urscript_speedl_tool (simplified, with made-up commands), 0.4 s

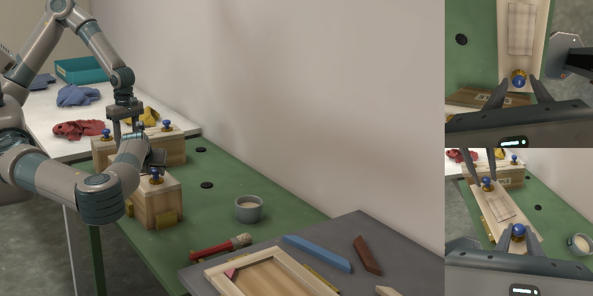R -232 733 1629, 10 66 75, 99 0 -13, 33. L -356 734 1846, 0 100 0, -75 0 -66, 60. Base. Camera 912, -1 37 93, 100 2 0

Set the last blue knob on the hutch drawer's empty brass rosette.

right: speedl(in_tool([0.000, 0.000, 0.000, 0.00, 0.00, 0.00]), a=5)
right: rq_move(136)
left: speedl(in_tool([0.000, 0.000, 0.000, 0.00, 0.00, 0.00]), a=5)
left: rq_move(135)
set_base([0.000, 0.000, 0.000])
